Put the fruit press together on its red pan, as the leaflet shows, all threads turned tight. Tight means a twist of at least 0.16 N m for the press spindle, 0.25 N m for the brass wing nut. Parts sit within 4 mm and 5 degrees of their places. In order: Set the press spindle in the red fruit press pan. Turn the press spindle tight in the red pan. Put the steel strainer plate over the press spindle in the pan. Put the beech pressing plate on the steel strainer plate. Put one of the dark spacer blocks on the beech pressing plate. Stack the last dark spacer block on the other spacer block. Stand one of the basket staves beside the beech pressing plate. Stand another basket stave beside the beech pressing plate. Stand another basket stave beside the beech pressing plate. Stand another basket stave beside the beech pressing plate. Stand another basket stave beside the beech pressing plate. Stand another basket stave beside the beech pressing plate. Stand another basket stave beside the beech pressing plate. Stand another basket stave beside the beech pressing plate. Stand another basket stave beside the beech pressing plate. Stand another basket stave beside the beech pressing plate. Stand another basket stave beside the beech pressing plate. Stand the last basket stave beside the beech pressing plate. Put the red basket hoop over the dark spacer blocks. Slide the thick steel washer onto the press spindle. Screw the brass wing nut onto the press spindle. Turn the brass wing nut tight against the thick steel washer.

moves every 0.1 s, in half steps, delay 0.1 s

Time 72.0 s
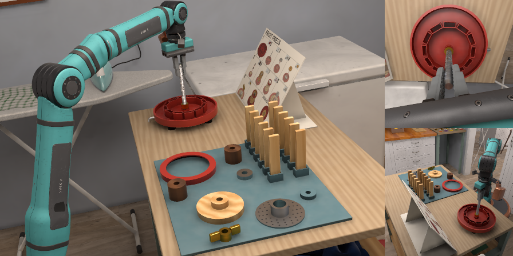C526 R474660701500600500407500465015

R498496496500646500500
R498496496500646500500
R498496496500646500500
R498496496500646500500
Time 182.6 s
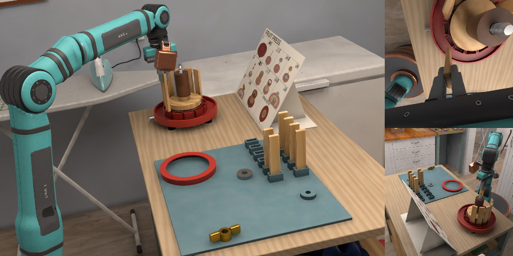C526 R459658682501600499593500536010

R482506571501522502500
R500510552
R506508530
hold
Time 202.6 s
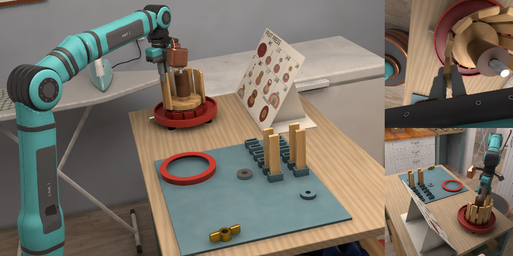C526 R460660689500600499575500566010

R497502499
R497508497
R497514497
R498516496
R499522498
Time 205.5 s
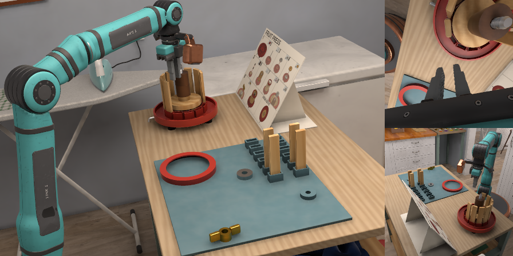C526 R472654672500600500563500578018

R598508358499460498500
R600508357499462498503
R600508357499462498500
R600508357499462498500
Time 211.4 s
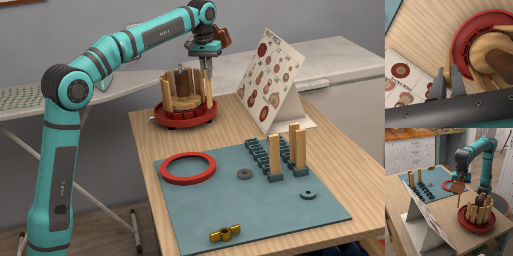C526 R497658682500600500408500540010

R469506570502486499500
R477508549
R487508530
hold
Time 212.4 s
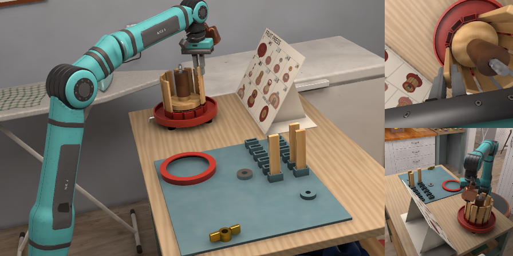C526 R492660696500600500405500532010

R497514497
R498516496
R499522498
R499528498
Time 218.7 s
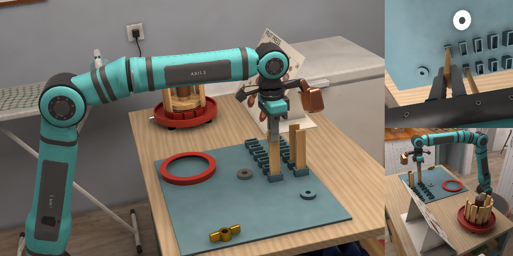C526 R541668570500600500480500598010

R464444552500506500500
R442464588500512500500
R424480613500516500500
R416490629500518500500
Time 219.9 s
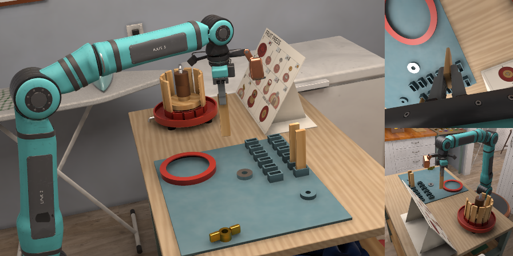C526 R509659620500600499504501600010

R409494639502518499500
R408496637502518499500
R408496637500518500500
R408496637501518502500
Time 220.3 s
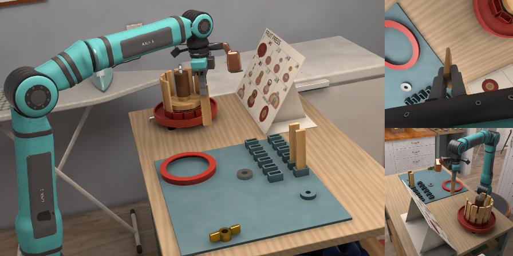C526 R493658645501600499515500599010

R408496637501518502500
R411496633503518501500
R417496627503518501500
R428498607503516501500
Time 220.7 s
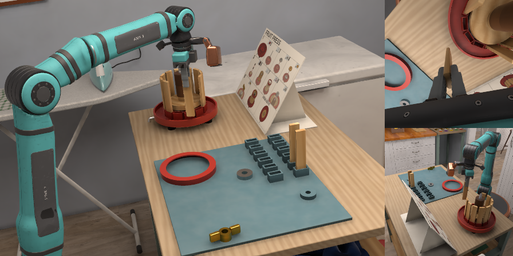C526 R478658667500600499525501597010

R443502585501512502500
R457506562
R469508546
R481506528
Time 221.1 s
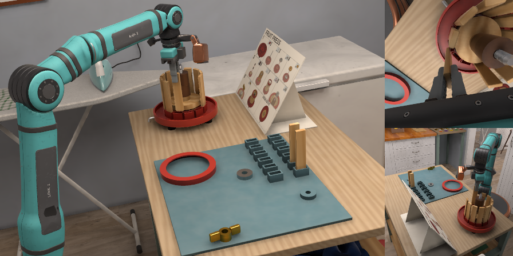C526 R469659681500600500531500595010

hold
R496500502
hold
hold
hold
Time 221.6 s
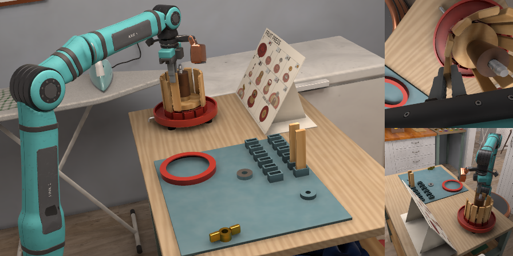C526 R468660684500600500532500595010

R497502499
R498508496
R498514496
R498516496
R499522498
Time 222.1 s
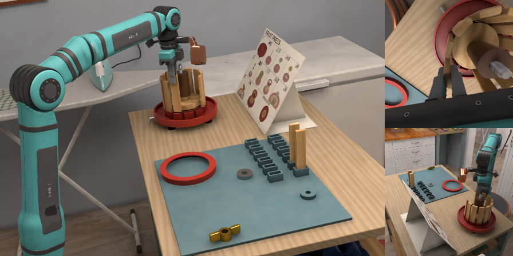C526 R468661683499600500532500595010

R497526499
R497530499
R497530497
hold
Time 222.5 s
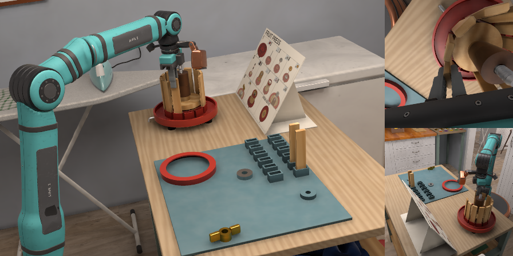C526 R468666683499600500532500595010

R498510496
hold
hold
hold
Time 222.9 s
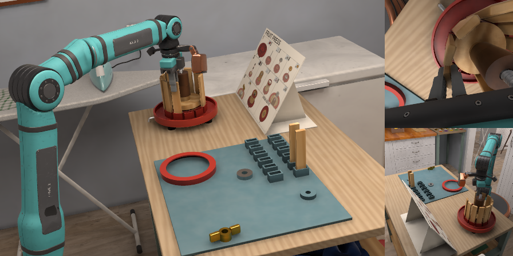C526 R468668683500600500532500595010

R499496498499500498510
R499496498499500498505
hold
R497498499
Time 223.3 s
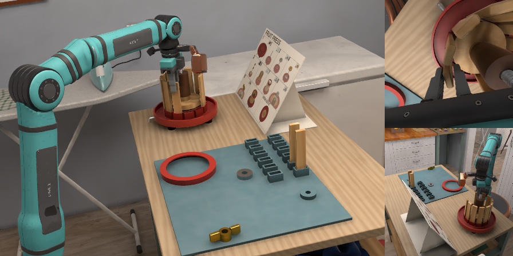C526 R468668683500600499532500595015

R497494499
R497478499
R498458496
R500434496
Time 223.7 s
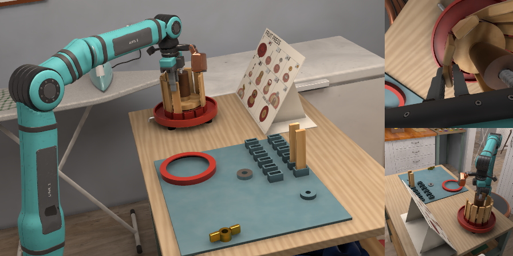C526 R468667684500600499532500595015

R504420490
R522426471502498499500
R543446449502494499503
R571472417501488502500
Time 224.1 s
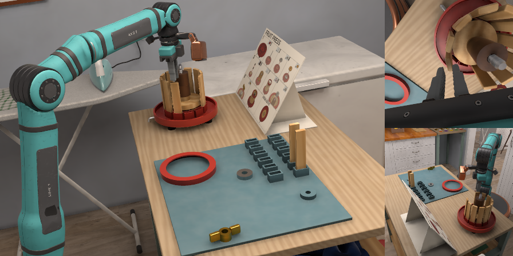C526 R469656681500600500531500595015

R592492395500484500500
R606502381500480500500
R612506374500480500500
R613508372500480500500
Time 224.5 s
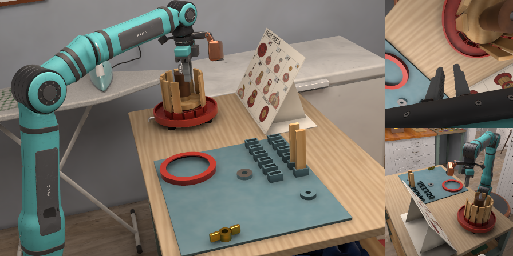C526 R484654666500600500523500597018

R615508371499480498503
R614508369499480498500
R614508369499480498500
R615510371499482498500
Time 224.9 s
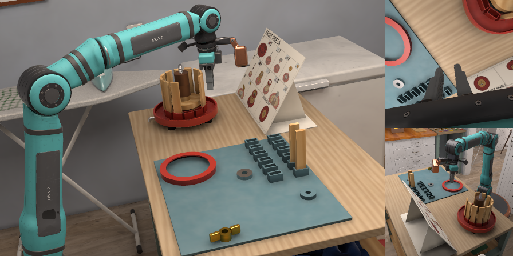C526 R503656646500600501512500599021

R616510370499482498500
R616508370499482498500
R615508371499480498503
R615508371499480498500
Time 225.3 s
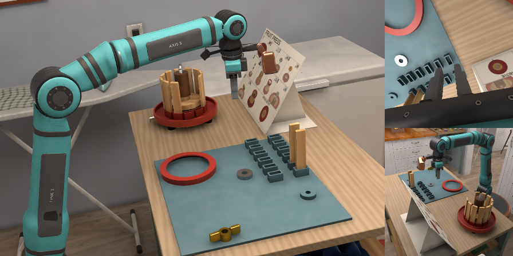C526 R521658625500600501501499600021

R615508371499480498505
R615508371499480498500
R613510372499480498500
R607510378500480500500
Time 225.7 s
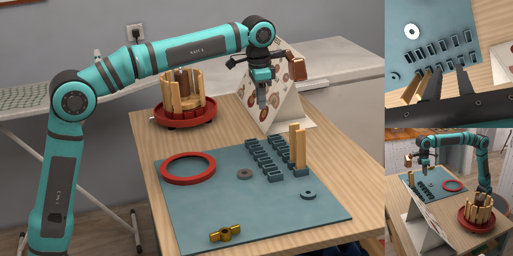C526 R538659607500600501491499600026

R598508389498482501500
R578510413498486501500
R556510437
R529508466499496498500
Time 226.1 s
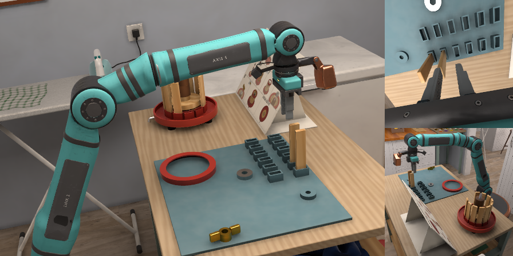C526 R555661588499600500481499598026

hold
hold
R499498498
hold
hold
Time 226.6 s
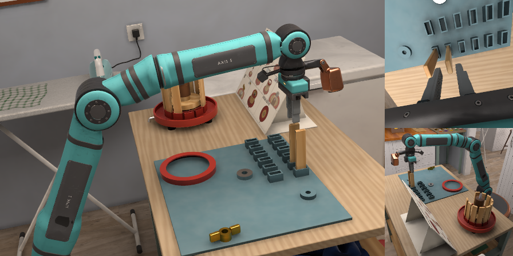C526 R558662585500600500480500598026

R498510501
R498522501
R498542501
R498552501500500500497
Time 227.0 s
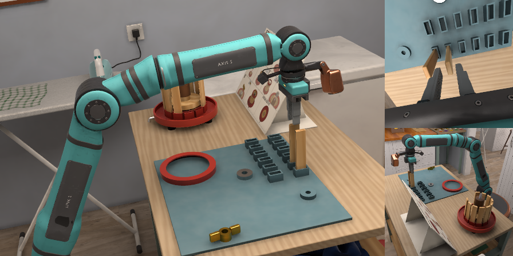C526 R558665585500600500480500598026

R497552499500500500497
R498542501
R497526499
R498510501500500500477
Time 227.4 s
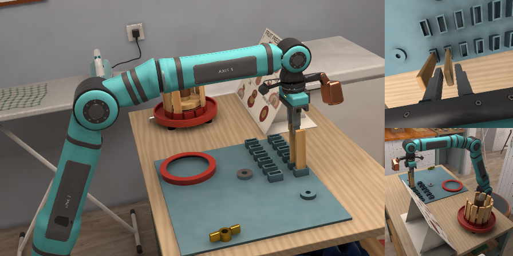C526 R558673585500600500480500598023

R497502499
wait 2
R497496499
R497480499
R498460501
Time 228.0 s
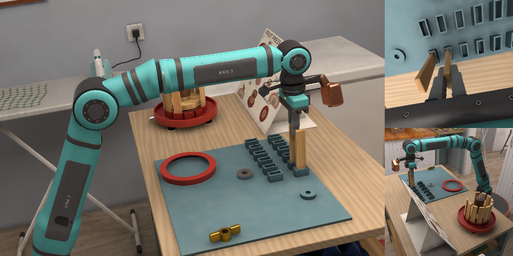C526 R558674585500600500480500598010

R496436502
R492424508
R478430529500496500500
R460444554500492500500
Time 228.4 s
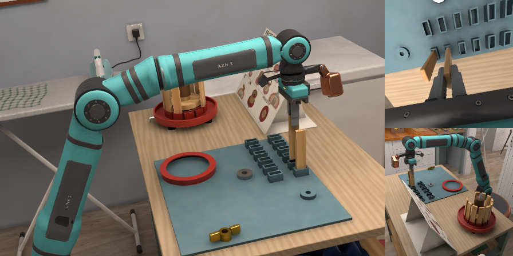C526 R558665586500600500480500598010

R435464588500486500500
R418480613500482500500
R407490629502480499500
R404494637502480499500
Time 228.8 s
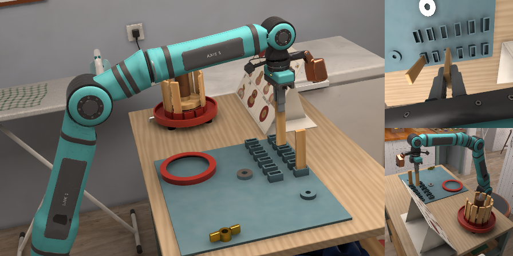C526 R548659600500600500472500596010

R404494637502480499500
R402496637500480500500
R402496637500478500500
R401496635500478500500
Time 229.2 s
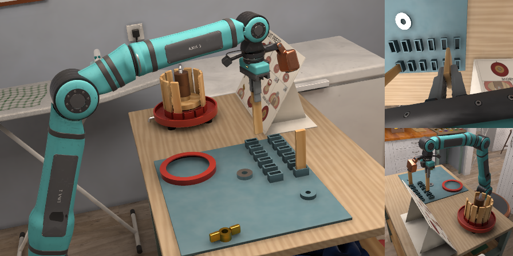C526 R533659622500600500461501592010

R401494635503478501500
R401494635503480501500
R401494635503480501500
R401494635501480502500
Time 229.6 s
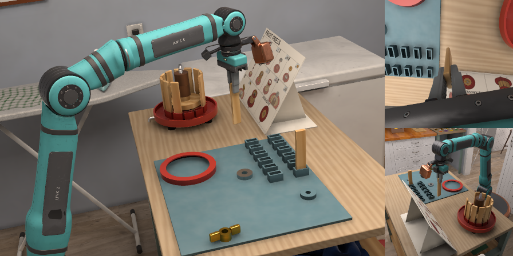C526 R518658644500600500451500587010

R401494635500480500500
R404494637500480500500
R407494633502480499500
R410494625503482501500
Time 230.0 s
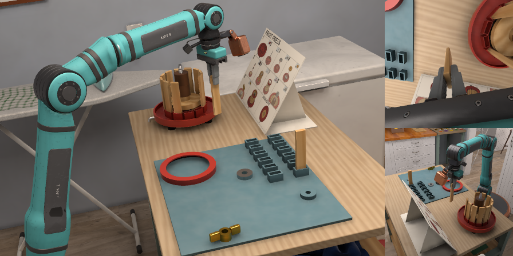C526 R502658666501600499441501581010

R423498605503484501500
R436502584501488502500
R452506560
R463508542
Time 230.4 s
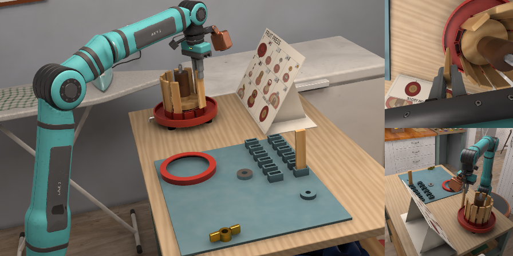C526 R490658683500600500434501575010

R475506524
hold
R494500502
hold
